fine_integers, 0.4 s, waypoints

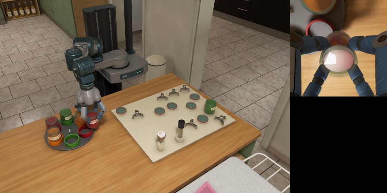R 524 -393 113, 0 0 -100, 76 65 0, 51, tips 0 -35 156, 34 0 157, 0 35 157, -35 0 157. Base. Camera 1382 -676 847, -67 46 -58, 56 83 0
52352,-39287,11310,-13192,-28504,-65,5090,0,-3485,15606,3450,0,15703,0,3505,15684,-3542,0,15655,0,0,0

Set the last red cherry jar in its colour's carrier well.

50739,-43179,10769,-13179,-28549,29,3614,0,-1318,14686,-37,0,13962,0,115,14036,-163,0,14008,10,-2,-1
